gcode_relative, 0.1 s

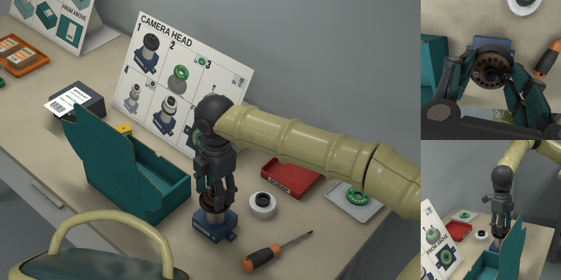R 599 200 910, 0 -1 -100, -34 -94 1, 56. Camera -58 -207 1832, 60 39 -70, 54 -84 1

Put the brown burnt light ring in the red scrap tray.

G91 G1 X0.1 Y0.0 Z3.0 A0.0 B0.0 C0.0 S46.2
